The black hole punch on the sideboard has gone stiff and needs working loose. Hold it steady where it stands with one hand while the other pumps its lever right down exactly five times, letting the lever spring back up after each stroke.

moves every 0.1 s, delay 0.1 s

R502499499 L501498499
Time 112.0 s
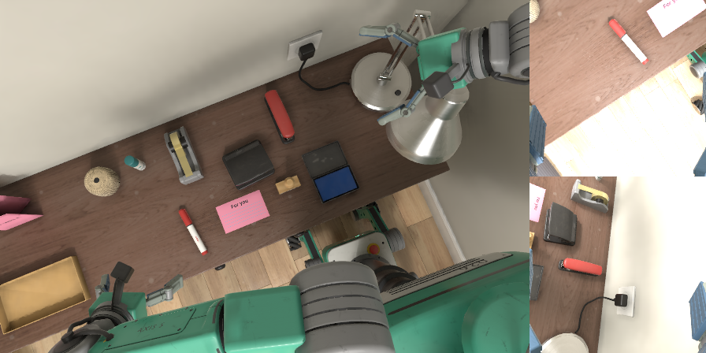C582 R538640311425566503470462587116e661624303 L442679227504593536600495502116e519605228

B499503499
B496510495
L501499499 B491520490
B486531485
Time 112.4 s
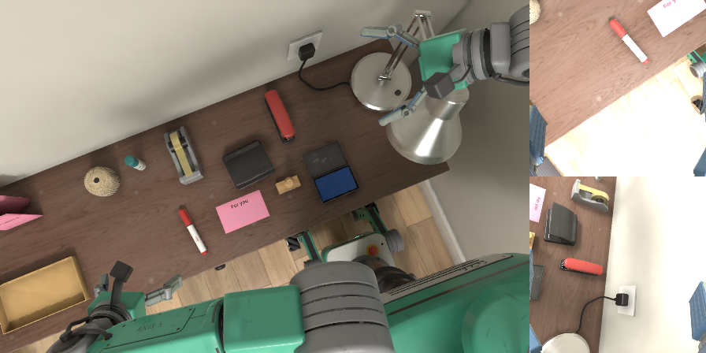C582 R538640311425566504471462588116e660624302 L441679227504593536600495501116e518605227

B483540481
R492498495 B480548478
B477554475
B475559472
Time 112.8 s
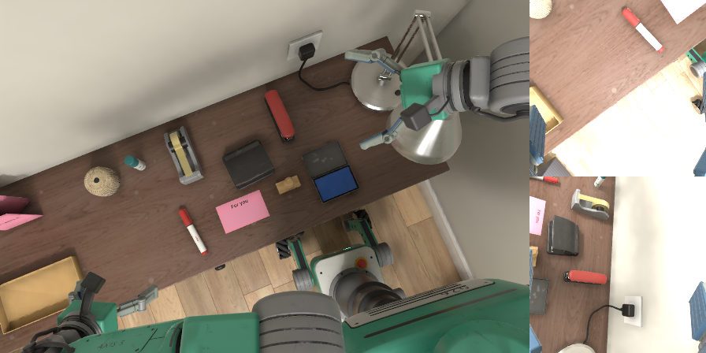C582 R530640300425566508475462589116e652624286 L429679222506593536600495496116e505605219

B474562470
B473563469
B473562470
B475561471
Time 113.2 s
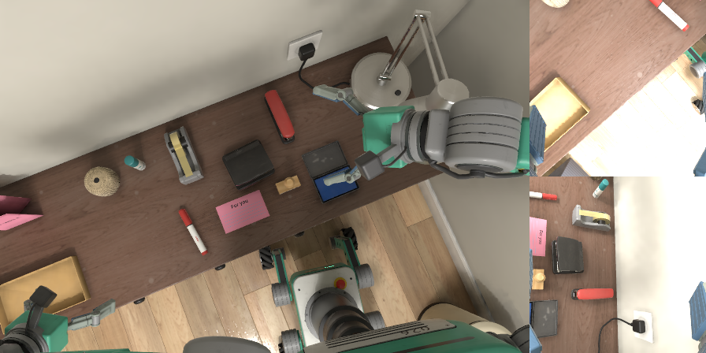C582 R517640286427566515483462591116e639624262 L410679217510593535599495487116e488605208

B476557473
B478551475
B481544478
B485536483
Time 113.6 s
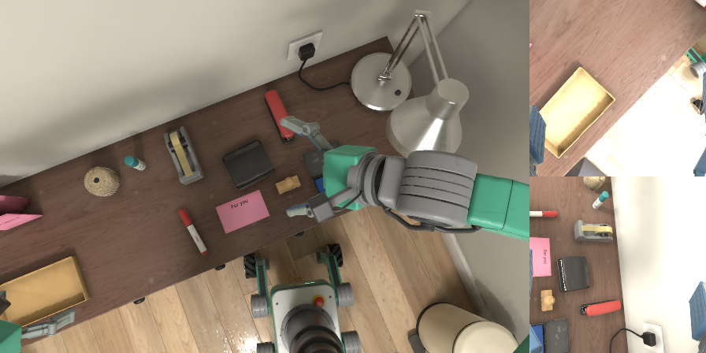C582 R505640274428566520490462592116e625624241 L392680214513593534598494479116e470605199

B489527488
B493517492
hold
hold
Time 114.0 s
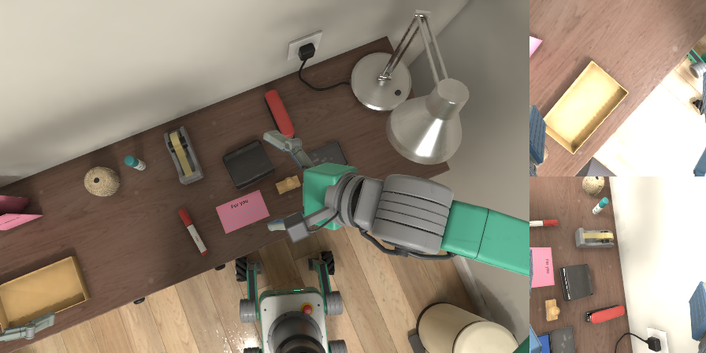C582 R499640270429566523493462592116e618625230 L385680214514593534597495476116e462605195

hold
hold
hold
hold
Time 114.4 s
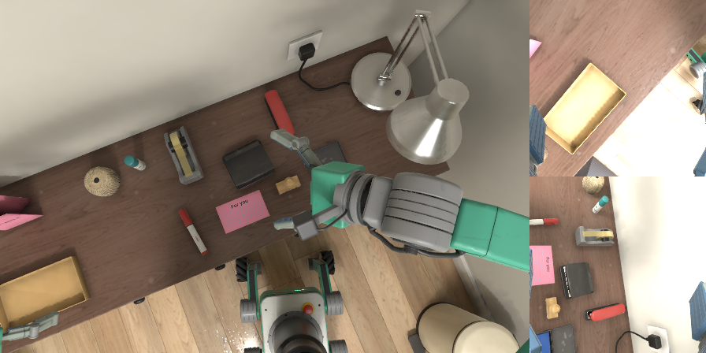C582 R502640270428566522494462592116e618625230 L387679214513593534597495476116e462605195

hold
hold
hold
hold
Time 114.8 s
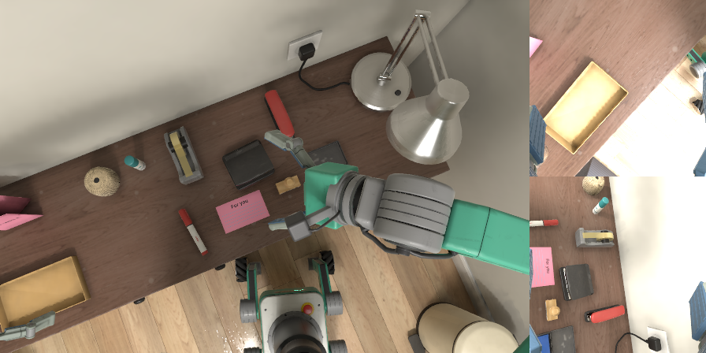C582 R500640270429566523493462592116e616624230 L385680214514593534597495476116e460605195

R503506504498502500500 L512500507501502501500
R503514509496505499500 L523503516502505501500
R504522514495507498500 L534506524502508502500
R504526516494508498500 L540509528502509502500
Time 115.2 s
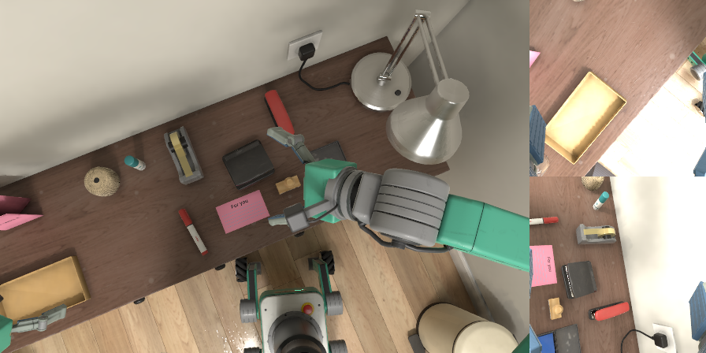C582 R501644273431568523497465594116e616625231 L391681219514593535596496471116e464606195

R504529515493509498500 L543510530503510502500e529505498
R504529515493509497500 L543511530504510502500e520496486
R504530513493509497500 L542511530504510501500e511489477
R503530512493509497460 L541511529504510501500e505489477
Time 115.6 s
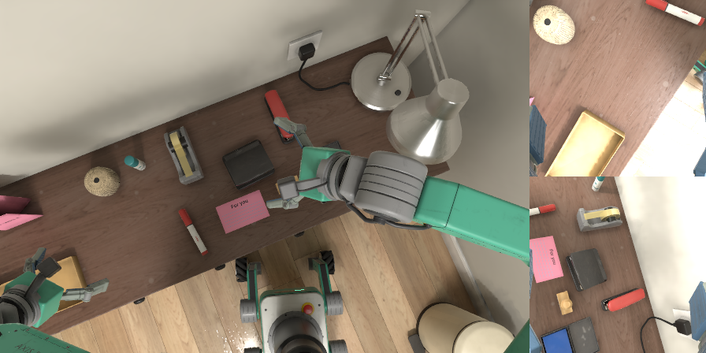C582 R502657280436573525508475596116e614627233 L409686233516592536591501458116e476607194

R502531511493509498460 L541513529503510502500e502492482
R502531511493509498460 L542514530503510502500e497492485
R503531511493509497500 L542514530504510502500e493493490
R503532510493509497460 L541515530504510501500e489495495
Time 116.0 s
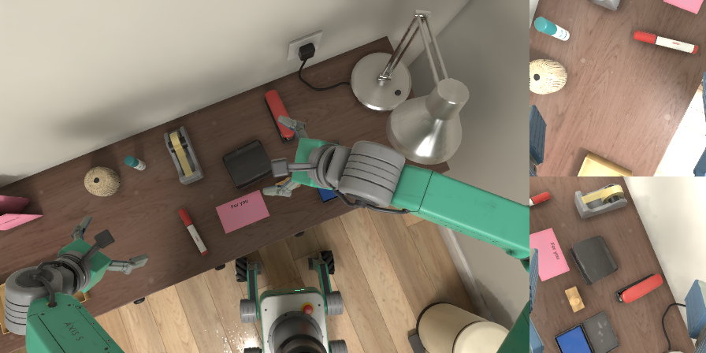C582 R502670285443578524520485597101e611630236 L426693246519591537583505445116e478603185

R503532508493509498460 L539518529504510501500e484497501
R503532508493509498460 L539519529504510502500e485500507
R502531507494509497460 L539520529504510502500e484501512
R502532506494509497460 L539522528504511502500e483505517
